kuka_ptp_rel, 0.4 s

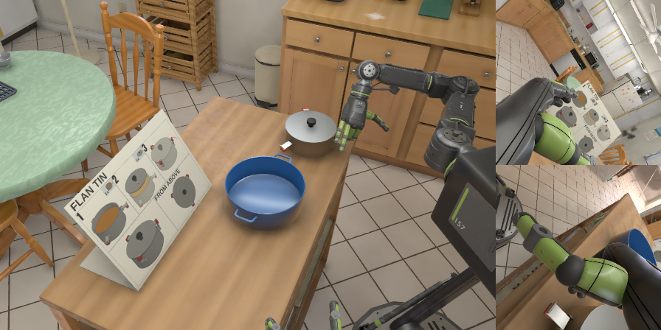R joints 94 137 -86 111 123 -86 -92, 139 -527 92, 15 -14 -98, 46 88 -5, 0, tips 115 41 51, 21 47 121, 5 48 120, -17 145 98, -39 123 85. L joints 53 34 -22 88 99 -47 58, 594 116 312, -3 -100 9, -100 4 6, 96, tips 15 12 123, 21 -106 124, 4 -106 125, -13 -107 122, -28 -104 102. Torso joints 370. Base. Camera 799 441 1031, -22 -69 -69, -95 30 0

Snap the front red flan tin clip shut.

R: PTP_REL {A1 0.82, A2 0.51, A3 -4.66, A4 0.42, A5 -1.84, A6 2.59, A7 -1.95}
R: GRIP(0.5)
